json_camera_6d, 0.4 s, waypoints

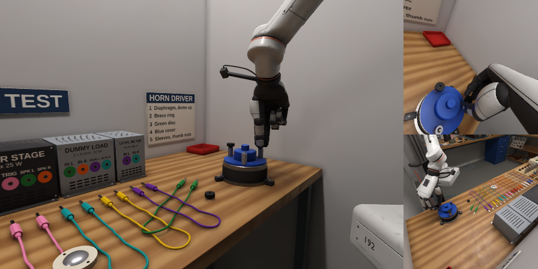R 189 22 713, 0 99 12, 35 -12 93, 16, tips 22 47 176, 33 84 178, 8 85 177, -14 60 80, -31 59 72. Base. Camera 1038, 0 -99 -14
{"arm": {"position": [0.189, 0.022, 0.713], "rotation": [-0.938, -0.040, 0.343, 0.345, -0.118, 0.931], "gripper": 0.016, "thumb": [0.022, 0.047, 0.176], "index": [0.033, 0.084, 0.178], "middle": [0.008, 0.085, 0.177], "ring": [-0.014, 0.060, 0.080], "little": [-0.031, 0.059, 0.072]}, "base": [0.000, 0.000, 0.000]}

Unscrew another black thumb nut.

{"arm": {"position": [0.190, 0.022, 0.713], "rotation": [-0.999, 0.007, -0.041, -0.042, -0.132, 0.990], "gripper": 0.002, "thumb": [0.021, 0.062, 0.172], "index": [0.032, 0.080, 0.176], "middle": [0.008, 0.079, 0.175], "ring": [-0.015, 0.060, 0.080], "little": [-0.030, 0.059, 0.073]}, "base": [0.000, 0.000, 0.000]}
